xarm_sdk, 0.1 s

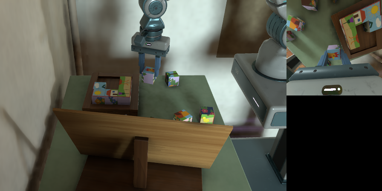R 522 55 103, 0 0 -100, 92 -38 0, 39. Camera 614 897 612, -7 -81 -58, -100 7 3
arm.set_servo_cartesian([521.6, 55.4, 103.5, 179.8, 0.0, 67.6])
arm.set_gripper_position(300)

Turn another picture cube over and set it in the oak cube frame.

arm.set_servo_cartesian([586.3, 45.0, 105.9, 179.5, 0.1, 74.9])
arm.set_gripper_position(225)
